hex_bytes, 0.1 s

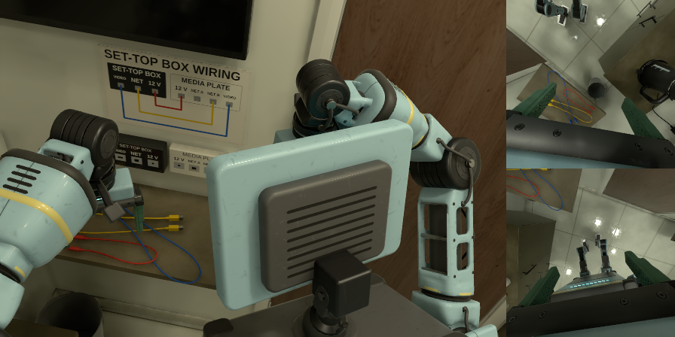R 144 544 577, 0 100 1, 93 0 37, 110. L -194 604 483, 0 100 1, -93 0 -37, 110. Base. Camera 1010, 7 66 75, 99 -11 0

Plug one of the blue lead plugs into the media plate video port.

80080080080080080000080080080080080080000093E821791
